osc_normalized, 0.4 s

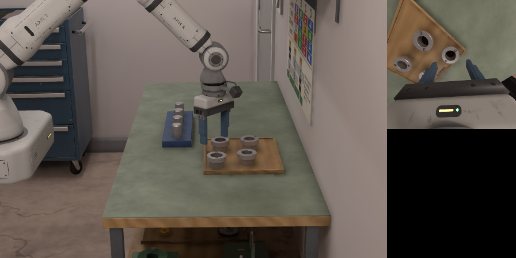R 636 82 97, 0 0 -100, -69 -72 1, 72. Base. Camera 623 -1590 703, -2 94 -33, 100 2 -2

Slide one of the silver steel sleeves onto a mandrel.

[0.033, -0.022, -0.175, 0.000, 0.000, 0.000, -0.31, 0.000, 0.000, 0.000]
